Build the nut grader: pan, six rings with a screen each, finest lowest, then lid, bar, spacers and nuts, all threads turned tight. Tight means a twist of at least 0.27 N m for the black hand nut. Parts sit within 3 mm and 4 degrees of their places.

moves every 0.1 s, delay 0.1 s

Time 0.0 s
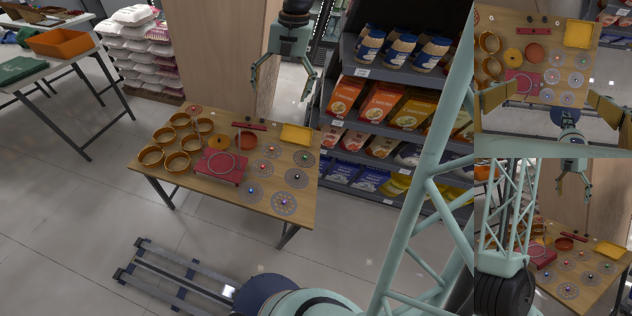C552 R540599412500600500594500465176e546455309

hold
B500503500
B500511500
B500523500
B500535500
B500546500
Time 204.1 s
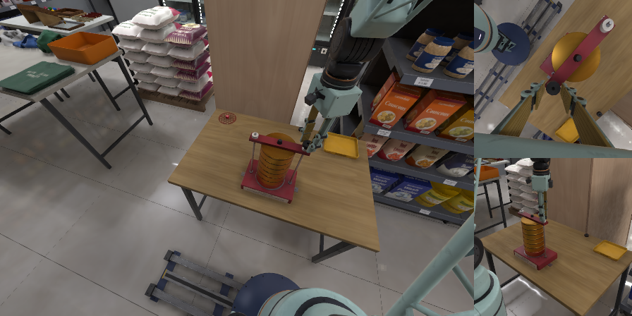C552 R567621369500600500464500593045e558447293

R500500499500458500500
R500500500500458500500
R500500501500463500500
R500500500500478500500
hold
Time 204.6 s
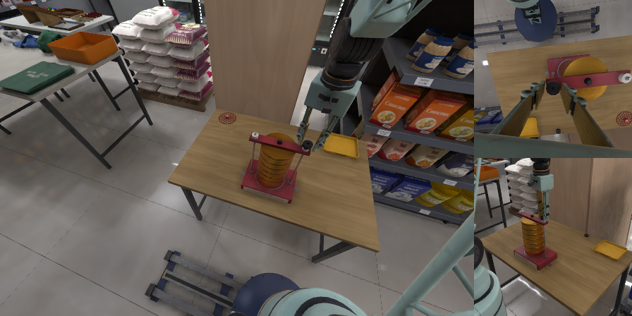C552 R567621369500600500414500552045e558447293

hold
R500500500500501500490
hold
hold
hold
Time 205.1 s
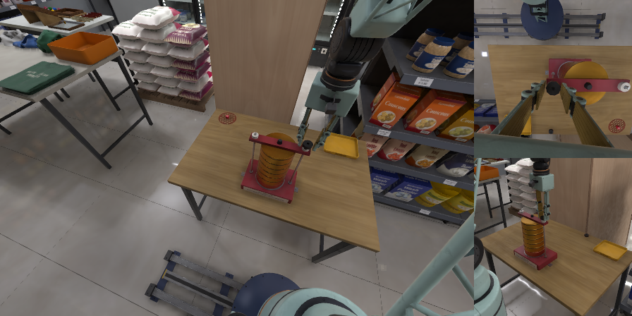C552 R567621369500600500411500546038e558447293

R500500500500505500500
R500500500500520500500
R500500500500535500500
R501500500500541500500
R501500500500542500500
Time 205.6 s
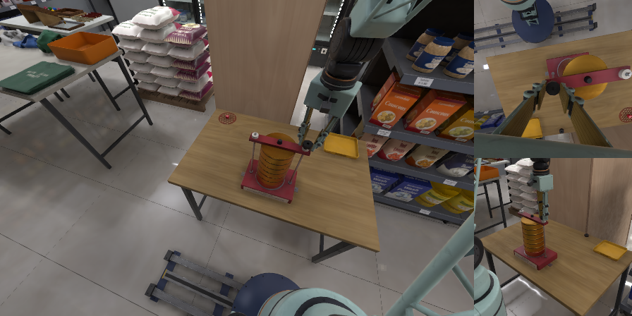C552 R567621369500600500426500567037e558447293

R501500500500542500500
R501500500500543500500
R501500500500543500500
R501500500500542500500
R501500500500542500500
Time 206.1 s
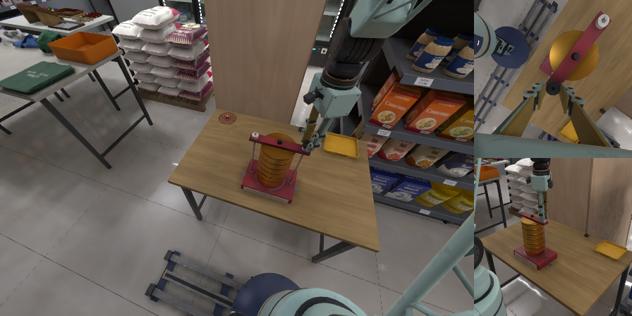C552 R567621369500600500501500600037e558447293

R501500500500542500500
R501500500500542500500
R501500500500542500500
R501500499500542500500
R501500499500542500500
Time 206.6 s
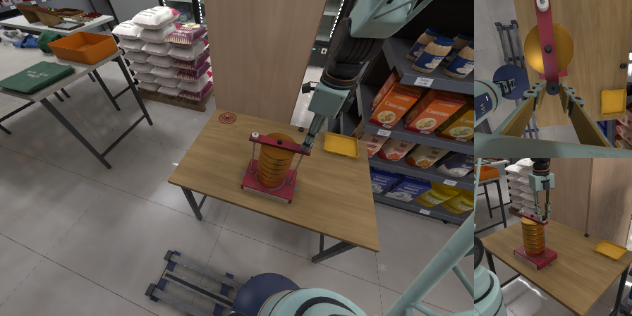C552 R567621369500600500569500573037e558447293

R501500499500542500500
R501500499500542500500
R501500499500542500500
R501500499500542500500
R500500499500542500500
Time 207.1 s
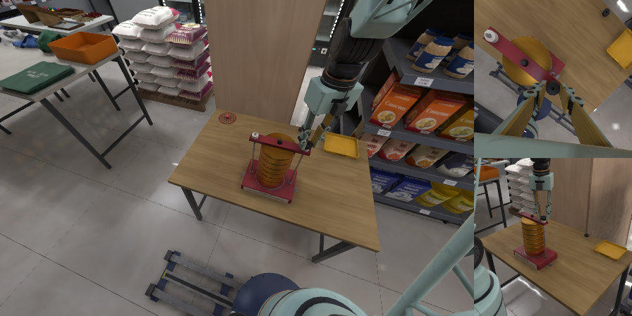C552 R567621369500600500599500513037e558447293

R500500499500542500500
R500500499500542500500
R500500499500542500500
R500500499500542500500
R500500499500542500500
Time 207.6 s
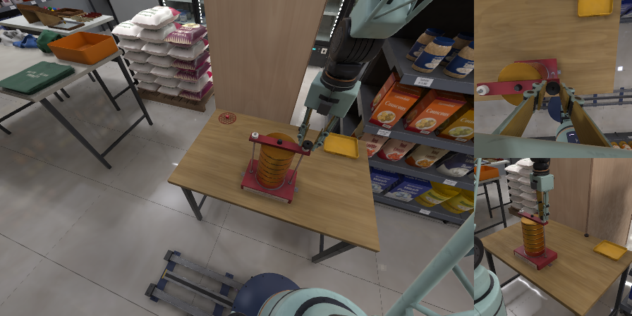C552 R567621369500600500576500435037e558447293

R500500499500542500500
R500500499500542500500
R500500499500542500500
R500500499500542500500
R500500499500542500500
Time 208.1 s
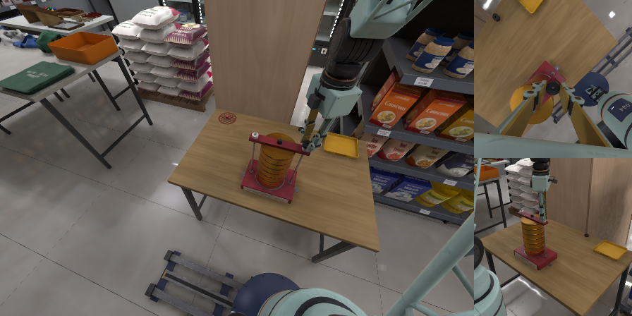C552 R567621369500600500518500402037e558447293

R500500499500542500500
R500500500500542500500
R500500500500542500500
R500500500500542500500
R500500500500542500500
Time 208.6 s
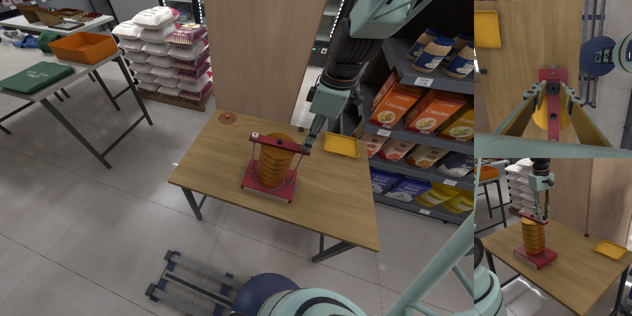C552 R567622369500600500446500416037e558447293

R500500500500542500500
R500500500500542500500
R500500500500542500500
R500500500500534500508
R500500500500518500500
